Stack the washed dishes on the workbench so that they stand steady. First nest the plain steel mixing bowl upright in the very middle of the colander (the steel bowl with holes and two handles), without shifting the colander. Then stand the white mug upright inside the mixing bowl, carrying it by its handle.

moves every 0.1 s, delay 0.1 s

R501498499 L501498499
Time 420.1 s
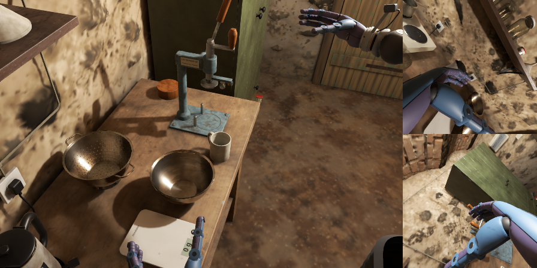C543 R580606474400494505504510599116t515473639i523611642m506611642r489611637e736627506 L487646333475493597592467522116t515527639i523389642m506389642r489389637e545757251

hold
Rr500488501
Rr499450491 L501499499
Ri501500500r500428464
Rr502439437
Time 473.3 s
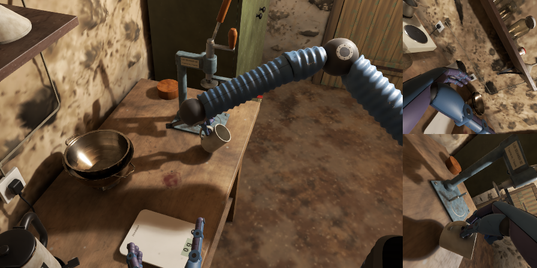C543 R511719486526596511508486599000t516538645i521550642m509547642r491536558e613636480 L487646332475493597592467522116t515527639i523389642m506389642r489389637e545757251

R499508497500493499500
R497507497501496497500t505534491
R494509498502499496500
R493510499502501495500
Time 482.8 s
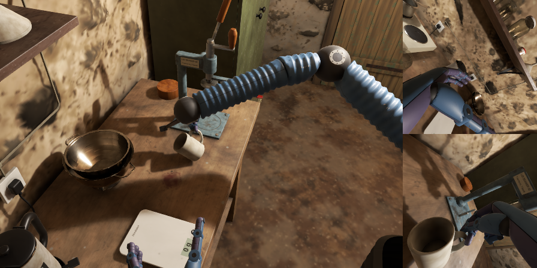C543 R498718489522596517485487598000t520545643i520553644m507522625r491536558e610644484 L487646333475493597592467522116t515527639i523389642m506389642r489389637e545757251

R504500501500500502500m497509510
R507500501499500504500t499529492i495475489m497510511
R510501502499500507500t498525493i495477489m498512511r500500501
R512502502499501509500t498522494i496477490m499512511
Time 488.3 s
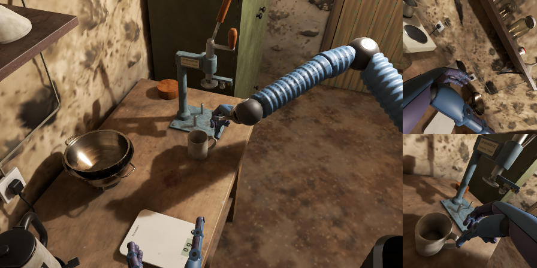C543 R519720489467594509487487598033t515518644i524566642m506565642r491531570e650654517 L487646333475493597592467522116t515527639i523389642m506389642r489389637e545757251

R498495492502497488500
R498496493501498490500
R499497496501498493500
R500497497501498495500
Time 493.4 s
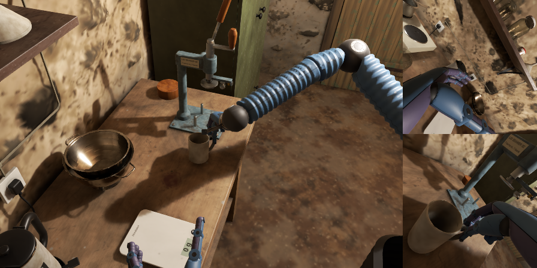C543 R518728486489599510478488597005t513532645i525548643m510555642r491535558e639652511 L487646333475493597592467522116t515527639i523389642m506389642r489389637e545757251

R501485500t502539493m496484491
R501483500t499533495i497478489m498488494
R501485500t499537492i497475486
R501489499t497537493m500488494e497496496
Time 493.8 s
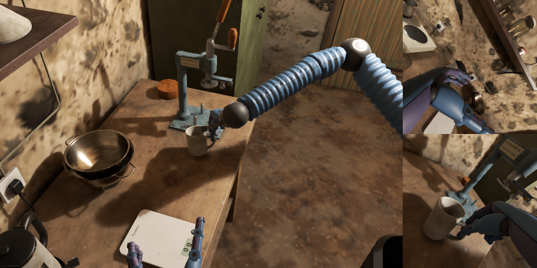C543 R518724487489599510479488597003t521532645i522550643m505550640r491535558e639651511 L487646333475493597592467522116t515527639i523389642m506389642r489389637e545757251

R501493499t499537492i493477487m500486492
Rm500483491
hold
hold
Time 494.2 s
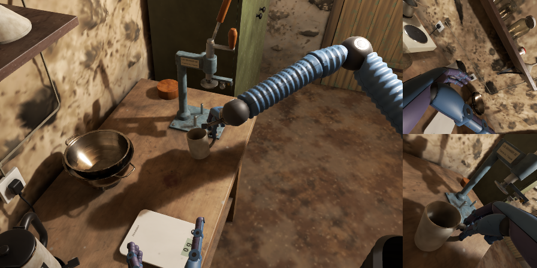C543 R517722486489599510478488597004t514532645i525549643m505554642r491535558e640650510 L487646333475493597592467522116t515527639i523389642m506389642r489389637e545757251

hold
hold
hold
hold
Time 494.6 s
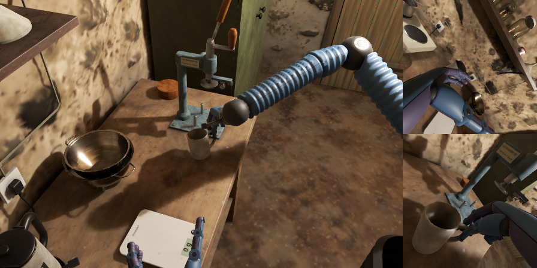C543 R518722486489599510479488597004t513532644i525549643m505554642r491535558e640649510 L487646333475493597592467522116t515527639i523389642m506389642r489389637e545757251

hold
R498488500499499501500
R494477499t506536493m500481489
R490464497500498501500e493488490
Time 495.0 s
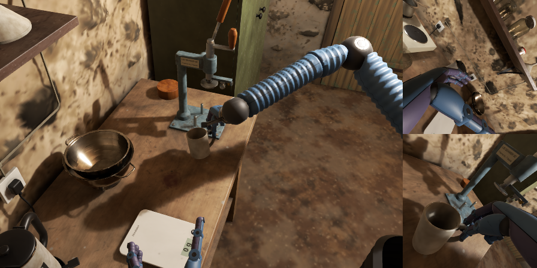C543 R517719486489599509478488597005t513532644i525549643m505554642r491535558e640649510 L487646333475493597592467522116t515527639i523389642m506389642r489389637e545757251

R486455495
R483449495500498501500
R480450495500497501500e486486483
R475452494500496501500e482486480
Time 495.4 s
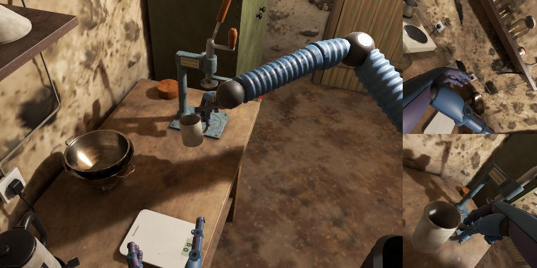C543 R511704485488599510476488596005t514532644i525549643m506554642r491535558e638643506 L487646333475493597592467522116t515527639i523389642m506389642r489389637e545757251

R470455492500496502500e477488477
R463463490500496503500e471493475
R458471489501496504500e466497472
R454480488501496504500e463503471
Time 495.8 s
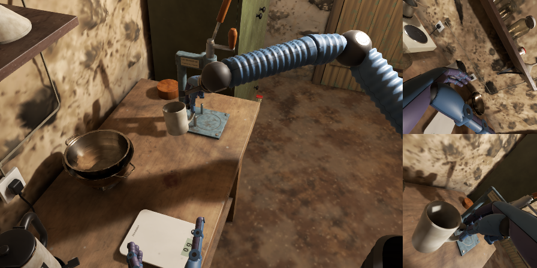C543 R495685481486599509470487594005t514532644i525549643m506554642r491535558e630637497 L487646333475493597592467522116t515527639i523389642m506389642r489389637e545757251

R452487488501496504500e461508470
R451493488501496505500e460511469
R450496487501495506500e459514468
R450498487501495505500e459517465
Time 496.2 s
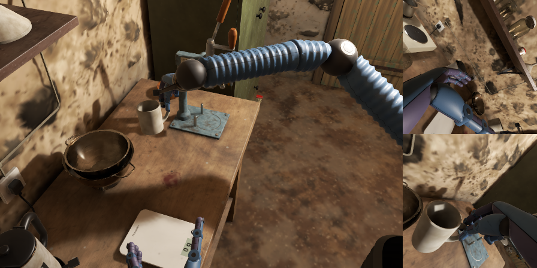C543 R473681476482598510465484592005t514532644i525549643m506554642r491535558e615638485 L487646333475493597592467522116t515527639i523389642m506389642r489389637e545757251

R450499488501495505500e459520463
R450499488501496506500e459521459
R451500488501496506500e459524456
R453503488501496505500e458529452
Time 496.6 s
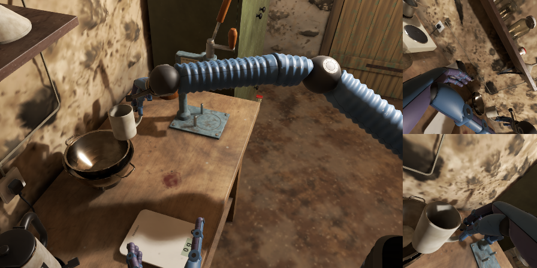C543 R451681471476597509460481589005t514532644i525549643m506554642r491535558e599645470 L487646333475493596592467522116t515527639i523389642m506389642r489389637e545757251

R456508489501496505500t506536493i492476486e461533451
R464518492501497504500
R474527495501498504500
R485531498500499503500
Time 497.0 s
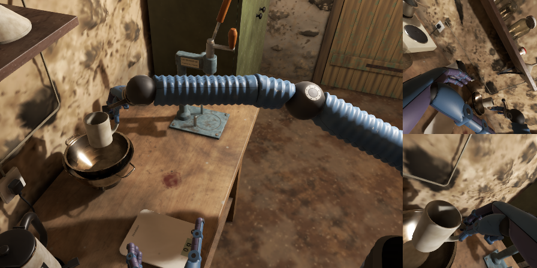C543 R433687466472595509456478587005t515532644i525549643m506554642r491535558e584655452 L487646332475493597592467522116t515527639i523389642m506389642r489389637e544757251

R493531499
R498524499
R500517500
R501508500
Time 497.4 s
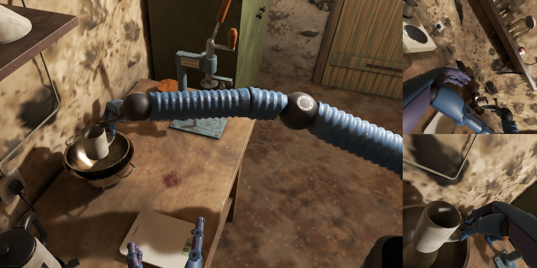C543 R429698466470595509455478587005t515531644i525549643m506554642r491535558e581664450 L487646333475493597592467522116t515527639i523389642m506389642r489389637e544757252

R502503500
hold
hold
hold
R503508499e496508495
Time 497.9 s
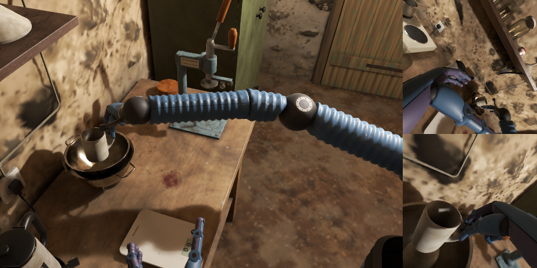C543 R428701466470595509456477587005t515532644i525549643m506554642r491535558e580665450 L487646333475493597592467522116t515527639i523389642m506389642r489389637e544757251

R504519498e497511500
R505525497e496513502
R505526498e496515502
R504520499e495514497
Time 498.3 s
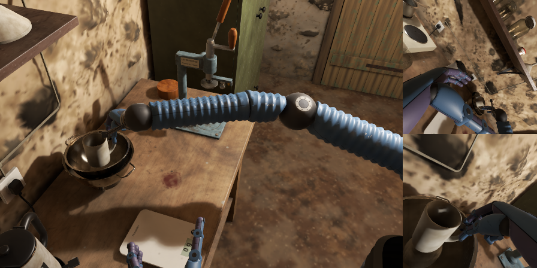C543 R429707465470595509456477587005t515532644i525549643m506554642r491535558e581666453 L487646333475493597592467522116t515527639i523389642m506389642r489389637e545757251

R503513499500500500500 Le501503501
R500507499500499498500e491516487 Le504502500
R499493499500499498500
R502504500
